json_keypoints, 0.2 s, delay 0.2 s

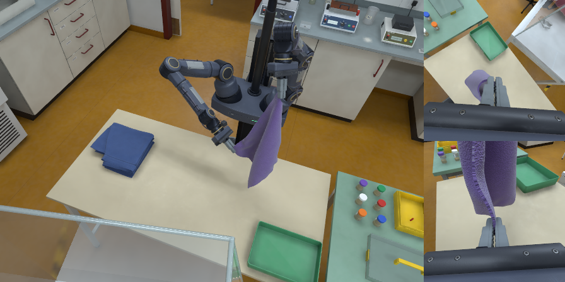R 483 18 199, 30 81 -51, 94 -33 5, 3. L 526 168 666, 46 24 -85, 70 -68 19, 2. Base. Camera 1422 170 1410, -61 -18 -77, -33 94 5
{"right": {"points": [446.2, -78.6, 260.2, 472.0, 21.8, 198.6, 493.6, 14.3, 199.7]}, "left": {"points": [471.0, 139.4, 768.5, 534.2, 160.4, 668.0, 518.8, 175.4, 663.9]}, "base": [0.0, 0.0, 0.000]}

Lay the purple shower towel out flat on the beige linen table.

{"right": {"points": [471.2, -123.6, 299.7, 497.0, -33.2, 224.5, 516.0, -39.2, 226.5]}, "left": {"points": [490.1, 169.5, 759.3, 553.8, 178.4, 657.5, 539.1, 190.4, 651.4]}, "base": [0.0, 0.1, 0.000]}
